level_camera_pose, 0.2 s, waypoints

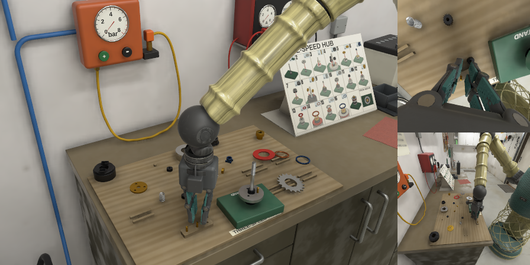R 5 607 666, 1 100 0, 98 -1 -20, 17. Camera 654, 0 51 86, 100 -1 0
R501652416501600500598499480017

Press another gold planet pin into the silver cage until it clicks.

R501653416
